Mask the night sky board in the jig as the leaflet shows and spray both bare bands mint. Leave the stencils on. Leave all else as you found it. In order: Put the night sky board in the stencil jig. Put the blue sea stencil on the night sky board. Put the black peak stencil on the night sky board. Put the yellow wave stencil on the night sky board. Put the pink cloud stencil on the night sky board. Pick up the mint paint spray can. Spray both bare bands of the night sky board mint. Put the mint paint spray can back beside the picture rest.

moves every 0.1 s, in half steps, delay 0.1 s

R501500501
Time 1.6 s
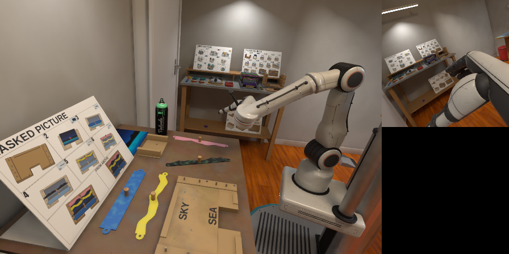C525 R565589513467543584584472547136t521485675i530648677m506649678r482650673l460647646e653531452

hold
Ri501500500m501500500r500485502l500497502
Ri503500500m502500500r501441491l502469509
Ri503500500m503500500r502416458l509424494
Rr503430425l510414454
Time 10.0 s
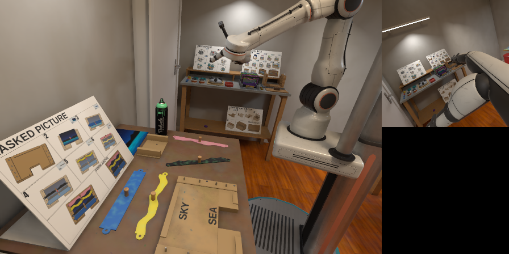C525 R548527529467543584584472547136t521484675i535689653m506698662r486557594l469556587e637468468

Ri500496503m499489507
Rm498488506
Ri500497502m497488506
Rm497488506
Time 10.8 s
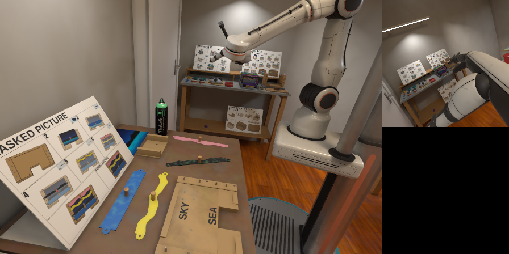C525 R548527529467543584584472547136t521484675i534684657m504666679r486557594l469556587e637468468

Rm501487503
Rm501487503
Rm500487502
R500500500499500499500m500487502
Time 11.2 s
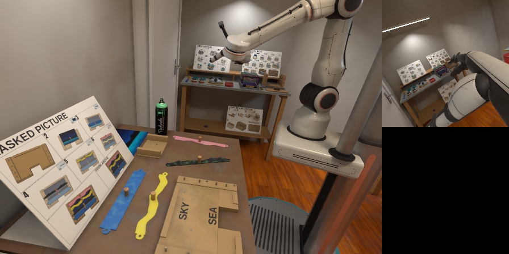C525 R548527529467543584584472547136t521484675i534684657m505649683r486557594l469556587e637468468

R490504498493498490500m500487501
R476508498485494481500m500487501
R462512495478490471500m500487500
R455514490474488464500m500487500
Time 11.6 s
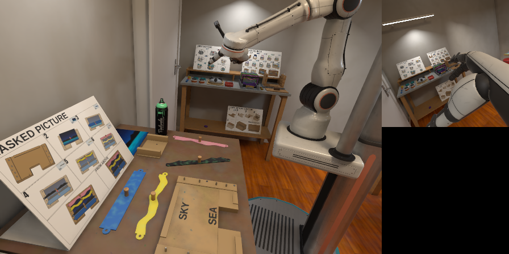C525 R545529528470553580579467552136t521484675i534684657m505632684r486557594l469556587e635468468

R451516489471486464500m501487499
R449518487470482465500m501488499
R449520484468480464500m501488498
R451522480470480465500m500488498
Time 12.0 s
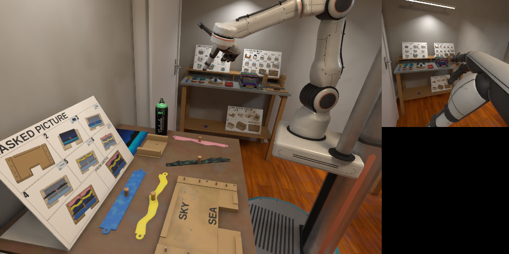C525 R534534524481576563562460567136t521484675i534684657m506616683r486557594l469556587e629469467

R448524477470476468500m500488498
R447526476470474468500m500488497
R448526475470472471500m500488497
R448528472470472474500m500488496
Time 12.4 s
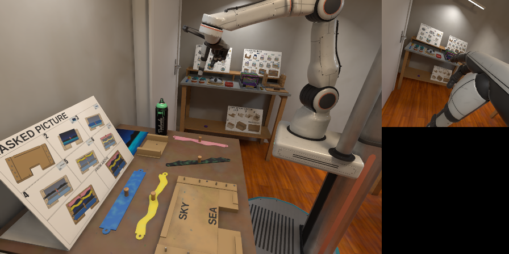C525 R523541518495591541539464585136t521484675i534684657m506600680r486557594l469556587e620471467

R447530470470470474500m500489496
R446532469471468475500m500489496
R444534467471466478500m500489495
R444536467471464481500m501489495
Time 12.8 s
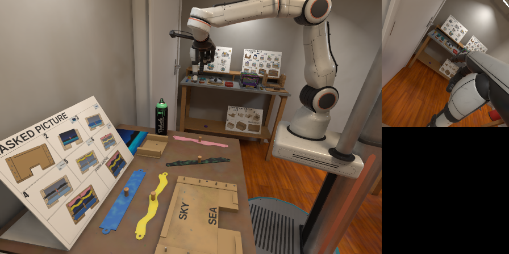C525 R511549509509598520512479597129t521484675i534684657m506585675r486557594l469556587e610475467

R441538467471462484500m501490495
R440540466471460486500m501490494
R439542464473460489500m500490494
R437544466475460491500m500490494
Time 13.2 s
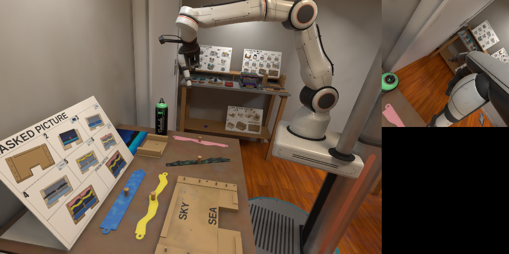C525 R498558501521598502482501598122t521484675i534684657m507572668r486557594l469556587e600480468

R434550466475456494500m500491493
R433552467476456498500m500491493
R432554468477456502500m500491493
R429558471479454504500m500492492
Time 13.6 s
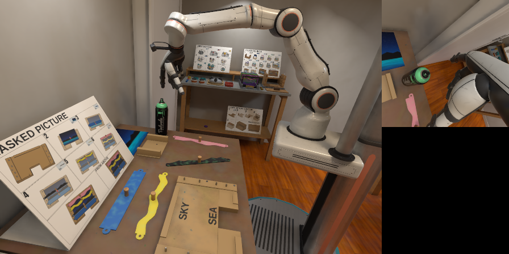C525 R484570493529595493452521585117t521484675i534684657m507559659r486557594l469556587e590487470

R427562473481454507500m500492492
R426562477486454511500m500492492
R424564478487454515500m501493492
R424566484488456517500m501493492
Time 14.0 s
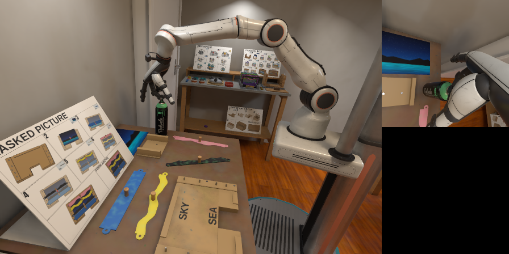C525 R467584487530595492425529559111t521484675i534684657m507549649r486557594l469556587e580497472

R423566488491456520500m500494491
R422566491494458522500m500495492
R424568495496460525500m500497494
R428568499499464525500m500499495
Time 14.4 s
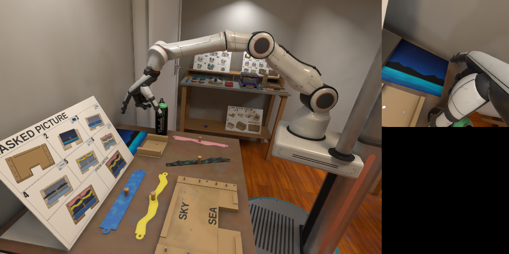C525 R450599484522597496407522529107t521484675i534684657m508541638r486557594l469556587e571509474

R442572503499472523500m500499496
R460574502500482517500m500500496
R482566501500492511500m500500496
R496552501m500500496
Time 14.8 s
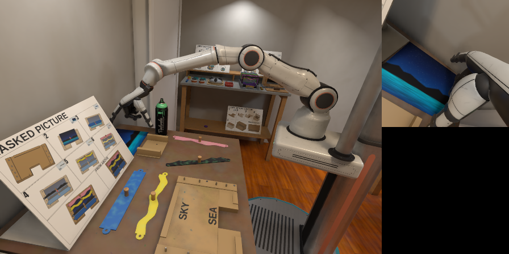C525 R438615484512599500401512510107t521484675i534684657m508540632r486557594l469556587e565521477

R501528501m500500496
Rm500500496
Rm500501497
Rm500501497
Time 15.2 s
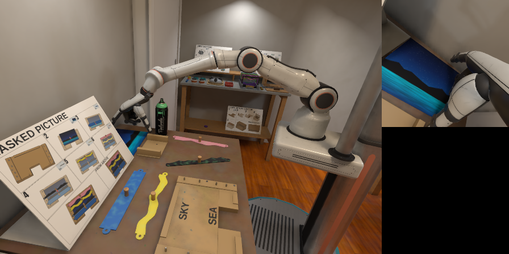C525 R437621484510600499401510510107t521484675i534684657m508541627r486557594l469556587e564524477

Rm500501497
Rm500501496
Rm500501496
R503496500m500501496
Rm500501496
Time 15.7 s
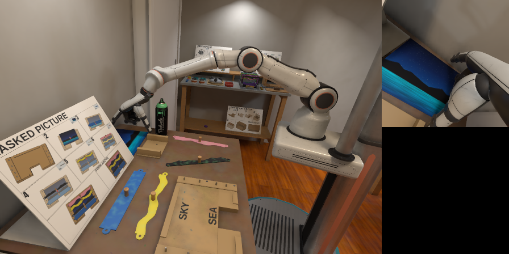C525 R437621484509600499401509510108t521484675i534684657m508542621r486557594l469556587e564523477

Rm500501496
Rm500501496
Rm500501497
R497504500m500501497
R486514500m500501497
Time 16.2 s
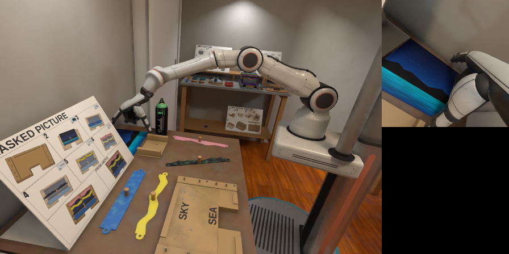C525 R437621484509600499401509510109t521484675i534684657m508544615r486557594l469556587e564523477

R482524501m500501497
R487530501m500501497
R496530501m500502497
R499526501m500502497
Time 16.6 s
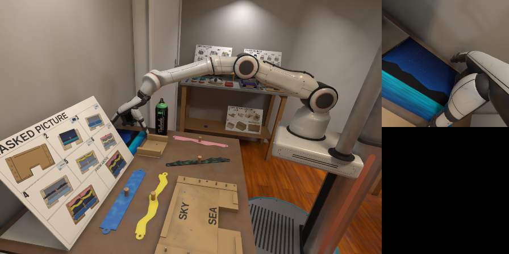C525 R434626484510599499401510510109t521484675i534683658m508545611r486557594l469556587e561532477

R500516503i501500500m500502497
R501506501i501500500m500502497
Rm500502497
Ri500501500m500502497
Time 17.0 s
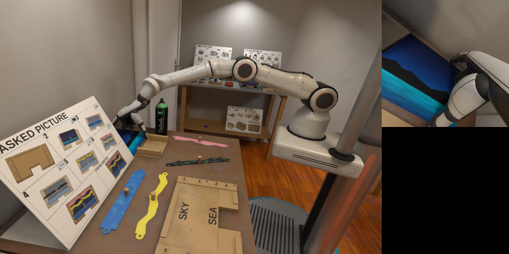C525 R433630484509600499401509510110t521484675i535681659m508548606r486557594l469556587e560534477

Ri499501500m500502497
R503504500i499504497
R503508500i499505496
Ri499504496
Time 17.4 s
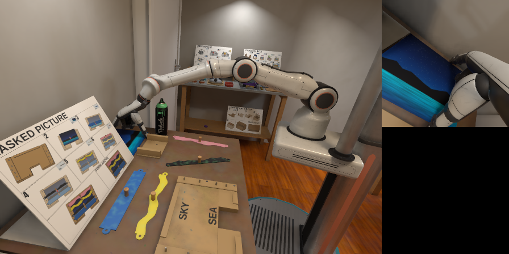C525 R433630484509600499401509510111t521484675i534680660m508551603r486557594l469556587e560534477

R504510502
hold
R506512500i500505497
hold
Ri501504497
Ri501504496
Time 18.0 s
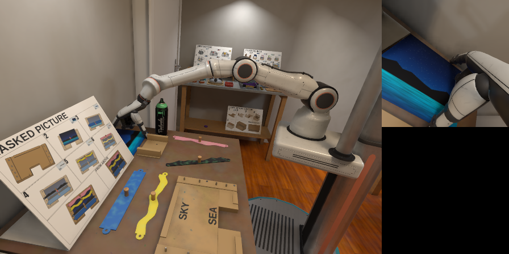C525 R433630484509600499401509509111t520483675i534680660m508551603r486557594l469556587e560534477

Ri502506495
hold
Rt503509503i502507495
Rt503510502i502505496
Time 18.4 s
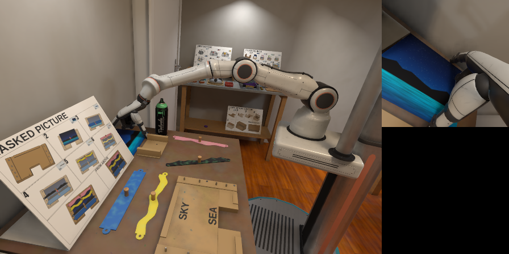C525 R433630484510600499401510510111t520484675i534681659m508551603r486557594l469556587e560535477

Rt503509502i501504497
Ri501501499
Ri500497503
Ri499496503
Ri498496503
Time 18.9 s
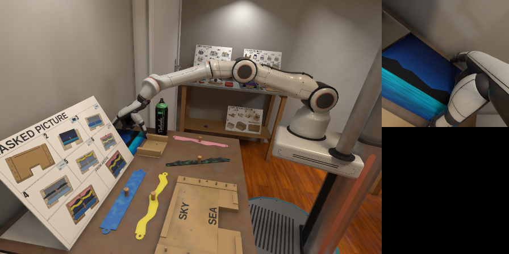C525 R434630484510599499401510510110t521486675i535682658m508551603r486557594l469556587e560535477

Ri498498502
Ri498497502
Ri499500500
Ri500504497
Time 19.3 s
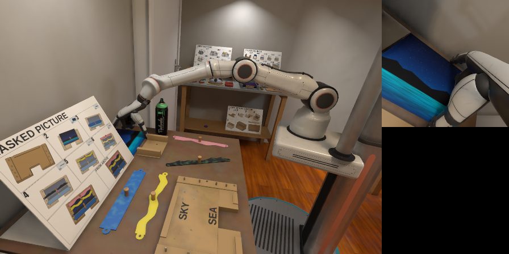C525 R433630484509600499401509509110t521485675i533681660m508551603r486557594l469556587e560535477

Ri502507495
Ri503509493
R504510507i501504497
R507510516500502503500i501504497
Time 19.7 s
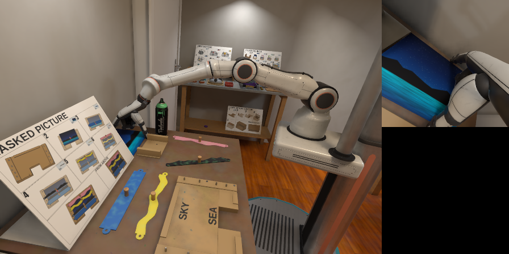C525 R434630484510599499401510509109t521487675i534683659m508551603r486557594l469556587e560535477

R501498499500500500500i500504497
Ri497504496
Ri497504496
Ri499504496
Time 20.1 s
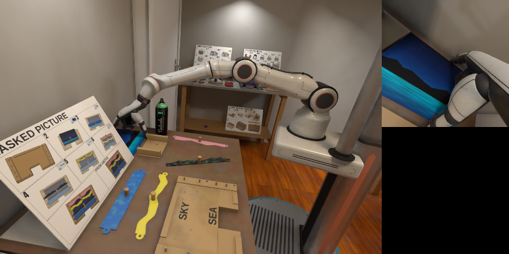C525 R434630484511599499401511509107t522489676i534683658m508551603r486557594l469556587e560535478

Ri500504496
Rt502507501i502504497
Rt503510502i503504497
Rt503512502i504504497
Rt504514502i505504497
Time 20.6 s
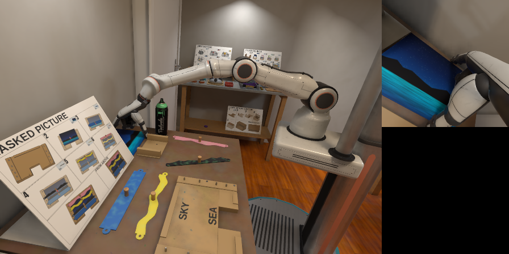C525 R434630484511599499401511509106t522490676i533683658m508551603r486557594l469556587e560534477

hold
hold
Rt503510503i503504497
Ri501504497
Ri500504497
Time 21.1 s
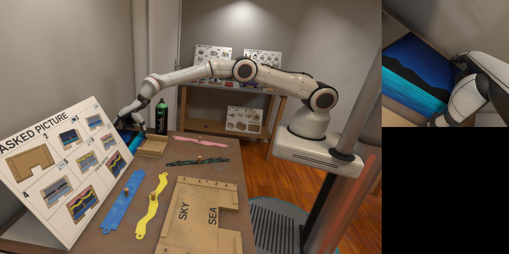C525 R434629484511599499401511510104t524493677i536684658m508551603r486557594l469556587e560534478

Rt502506502i499504497
Rt502502501i498504497
Rt502500500
Rt502497498
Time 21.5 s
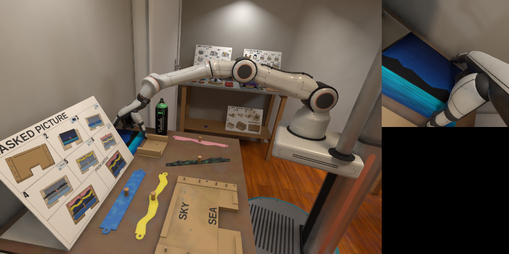C525 R434629484511599499401511509104t524492677i534684658m508551603r486557594l469556587e560535477

R500504500t502497498
R500506500i501504497
R501506504t501501500i503504497
R504508516t502504501i504504497
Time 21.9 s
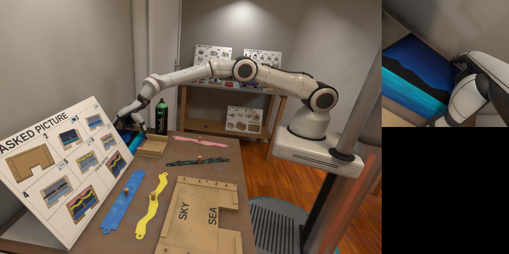C525 R434630484509600499401510509107t525488675i533682659m508551603r486557594l469556587e560534477

R508508529t502505501i504504497
R510510537
R512510541i495504496
R510510543500502500500i492505496
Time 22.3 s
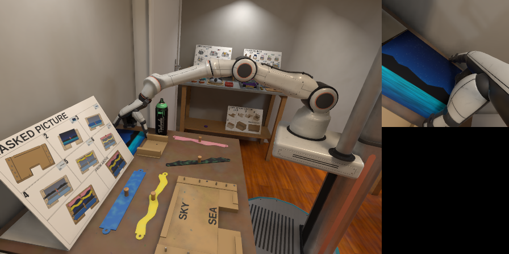C525 R434630489510599499401510509106t531489676i540683658m508551603r486557594l469556587e560534479

R509510541501502501500
R509510541i492505496
R509510541i492504496
R509510541t496503500i493504496
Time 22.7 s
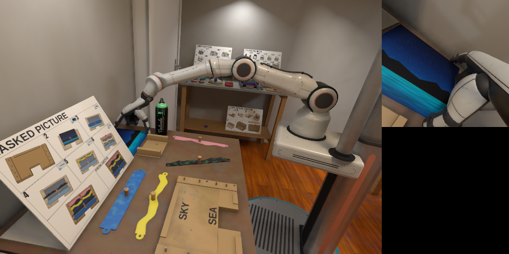C525 R436630496511599498401511509106t531490676i534684657m508551603r486557594l469556587e561534483

R509510541501502504500i496504496
R509510541i501503497
R509512541i505503498
R509512541i508500501
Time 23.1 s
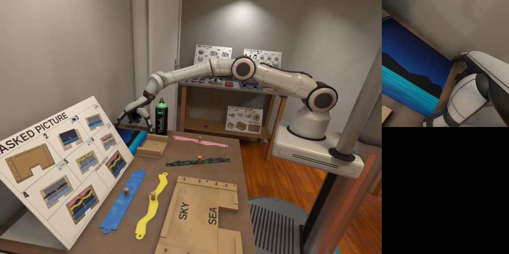C525 R437630503511599498401511510106t533490675i531685656m508551603r486557594l469556587e561534486

R509512541i508495504
R509512538
R509512536503500506500i499496503
R510512537i492500500
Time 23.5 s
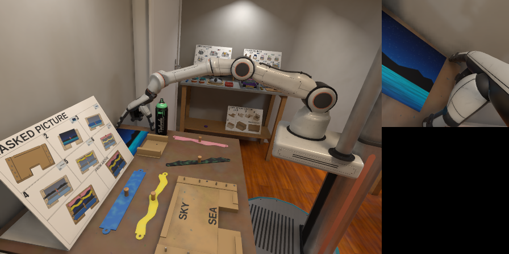C525 R438630510510599498401511511105t532490675i541682659m508551603r486557594l469556587e562535489

R510512534i492502498
R506514521i492505496
hold
R503512506i501501499
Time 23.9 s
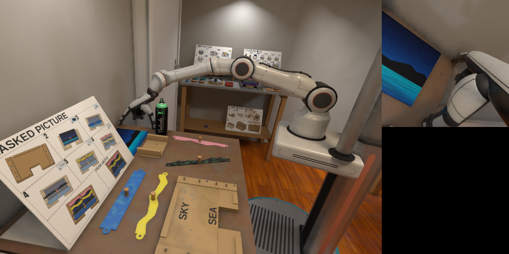C525 R439630515510599498401511511107t533490675i531686656m508551603r486557594l469556587e563535492

Ri505498501
Rt500492499i506498501
Rt500501502i502499501
R504512504t499503502i500499501
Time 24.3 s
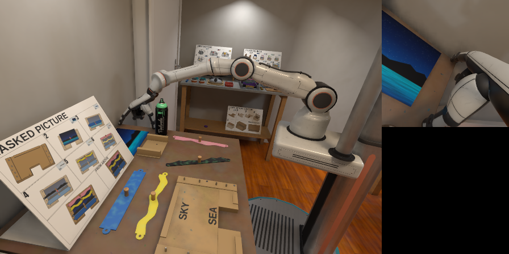C525 R439630516510599499401510511110t532486675i535684657m508551603r486557594l469556587e563535492

Rt498504502i498497503
Rt496502501i499500500
Rt494499500
Rt493489496i500503498
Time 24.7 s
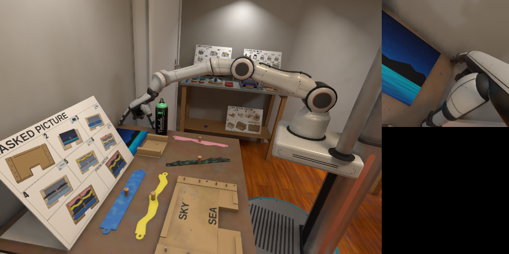C525 R439630516510599499401510511109t533487676i534683658m508551603r486557594l469556587e563535492

Rt494482493
Rt497479491i501500500
Rt501487494i501501499
Ri501503497
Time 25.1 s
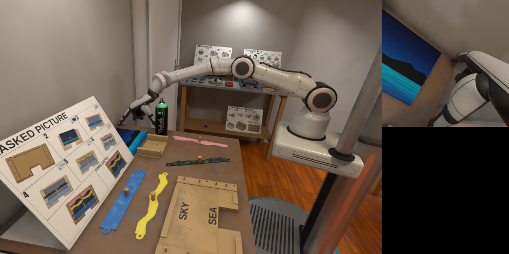C525 R439631516508600499401509510130t527467669i535685656m508551603r486557594l469556587e563534492

Ri500501499
Rt501500500
R503496500500500497500i499499501
R502478496499500493500i499498501
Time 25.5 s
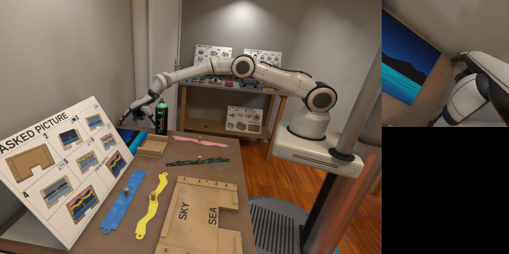C525 R439631516507600499401507510133t528464667i535686656m508551603r486557594l469556587e563533492

R499464484499500490500i499497502
R497468462
R493482440i500499501
R492492430500498497500i501500500
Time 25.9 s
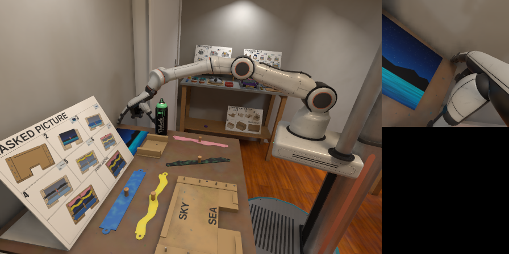C525 R438626510512599499401512510132t529464667i534683658m508551603r486557594l469556587e562534490

R492496428i501501499
R492498428t501499499i500502499
R492498428t501498499i500501500
R492502433i500501500
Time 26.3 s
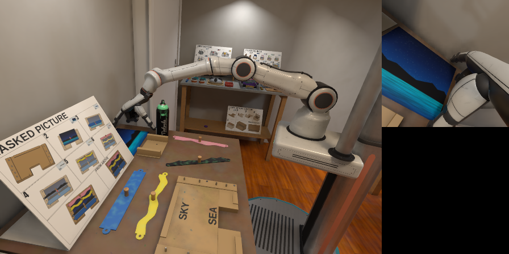C525 R436625494513599499401513510133t529463666i534685657m508551603r486557594l469556587e561534483

R493508443
R495518466t500499500i500501499
R497524489i500502499
R499518496i500504496
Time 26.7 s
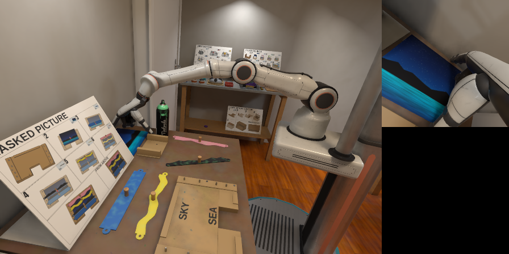C525 R434628485514599499401514509133t525463667i534684658m508551603r486557594l469556587e560536478

Ri500504496
R503504497i502505496
hold
Ri504502499
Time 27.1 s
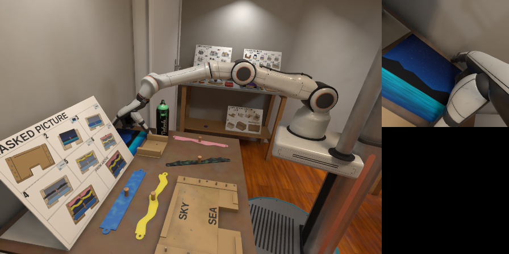C525 R434629485513599499401513509130t524465668i533684657m508551603r486557594l469556587e559537478

Ri504501499
R502506496i505501499
Ri504501499
R504508496i503498502
R504510496i502496503
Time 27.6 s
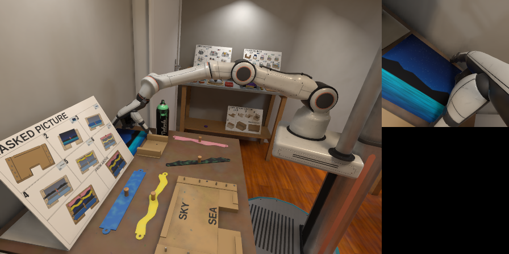C525 R433629485512599499401512509131t524464667i535682658m508551603r486557594l469556587e559537478

Ri501496503
Ri500499501
Ri499500501
Ri499502499
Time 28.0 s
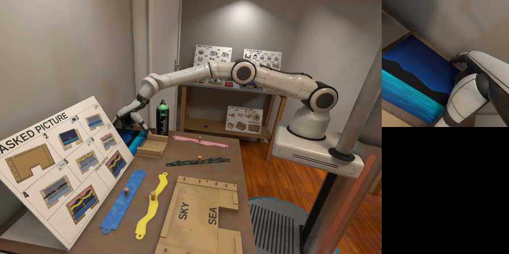C525 R433630485511599499401511509130t524464667i535680660m508551603r486557594l469556587e560537478

Ri499507495
Ri499504497
R507506496i500504497
R509484497i501504497
R511462495500504497500i502504497
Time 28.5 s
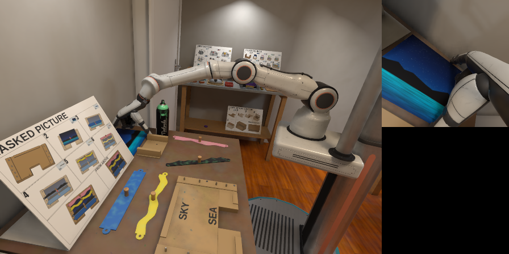C525 R433630484511599499401511508130t524464667i533681660m508551603r486557594l469556587e560536478

R513442482501506504500i503504497
R516438468503508509500i503504497
R518448461503506509500i501504497
R516462468503504509500i499501499
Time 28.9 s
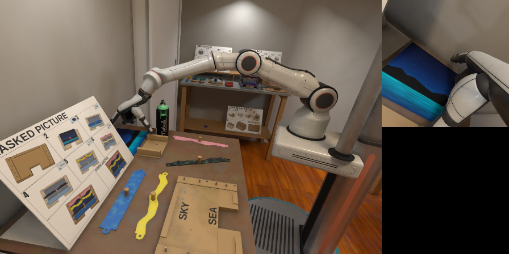C525 R435620481508600499401508511133t528464667i536686656m508551603r486557594l469556587e563524475

R510480482501504507500
Ri499497503
Ri499497502
hold
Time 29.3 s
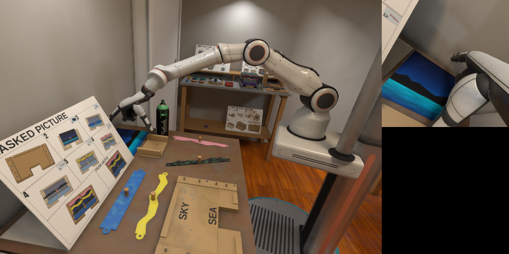C525 R437615476502600500401502514134t529464667i535687655m508551603r486557594l469556587e567516473

Ri500504497
Ri500505497
R504496502
Ri500501499
